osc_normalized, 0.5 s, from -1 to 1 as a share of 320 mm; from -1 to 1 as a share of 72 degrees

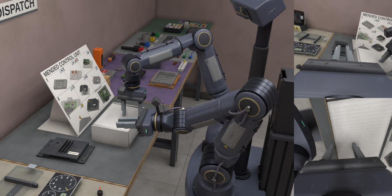R 436 -28 86, -3 0 -100, 100 -4 -3, 59. L 414 187 162, 98 4 -18, 5 -100 7, 16. Base. Camera 56 1252 788, 22 -88 -42, -97 -26 3

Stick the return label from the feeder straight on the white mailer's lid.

[0.042, -0.043, 0.119, 0.027, -0.025, -0.093, 0.21, 0.000, 0.000, 0.000, 0.000, 0.000, 0.000, 0.71, 0.000, 0.000, 0.000]
